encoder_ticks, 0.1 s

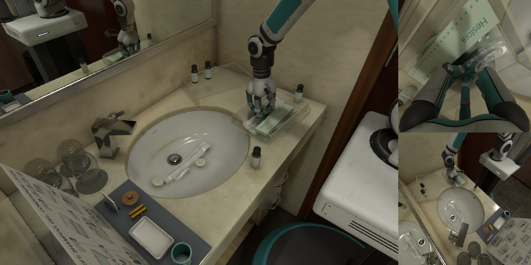R joints 17 30 117 -3 42 -6, 468 -133 830, -15 1 -99, 98 -15 -15, 4, tips 0 -6 145, 11 -7 147, 7 10 148, -5 11 148, -11 -5 146. Torso joints 643. Base. Camera 149 565 1416, 50 -54 -68, -76 -65 -4
2242,2391,3374,2016,2525,1977,4,0,-6,145,11,-7,147,7,10,148,-5,11,148,-11,-5,146,643,0,0,2048

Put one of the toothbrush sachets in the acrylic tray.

2243,2386,3385,2016,2520,1977,0,0,-2,143,2,-1,141,0,-1,141,1,-1,141,-3,-1,141,643,0,0,2048
